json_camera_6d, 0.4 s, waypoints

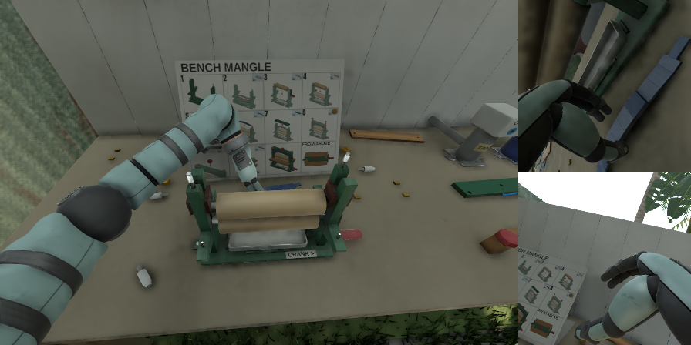R 399 -54 254, -66 13 74, -2 -99 15, 62, tips 13 2 104, 17 77 106, 3 76 105. L -7 41 516, 34 56 75, -37 -66 66, 39, tips 13 -14 104, 18 -65 105, 3 -65 105. Base. Camera 426, 2 -71 -70
{"right": {"position": [0.399, -0.054, 0.254], "rotation": [-0.748, -0.083, -0.658, -0.024, -0.988, 0.152], "gripper": 0.062, "thumb": [0.013, 0.002, 0.104], "index": [0.017, 0.077, 0.106], "middle": [0.003, 0.076, 0.105]}, "left": {"position": [-0.007, 0.041, 0.516], "rotation": [-0.866, 0.500, 0.016, -0.367, -0.658, 0.657], "gripper": 0.039, "thumb": [0.013, -0.014, 0.104], "index": [0.018, -0.065, 0.105], "middle": [0.003, -0.065, 0.105]}, "base": [0.000, 0.000, 0.000]}

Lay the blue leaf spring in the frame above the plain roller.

{"right": {"position": [0.399, -0.054, 0.254], "rotation": [-0.748, -0.084, -0.658, -0.024, -0.988, 0.153], "gripper": 0.062, "thumb": [0.013, 0.002, 0.104], "index": [0.017, 0.077, 0.105], "middle": [0.003, 0.076, 0.105]}, "left": {"position": [0.001, 0.051, 0.528], "rotation": [-0.863, 0.504, 0.022, -0.366, -0.656, 0.660], "gripper": 0.039, "thumb": [0.013, -0.014, 0.104], "index": [0.018, -0.065, 0.105], "middle": [0.003, -0.066, 0.105]}, "base": [0.000, 0.000, 0.000]}
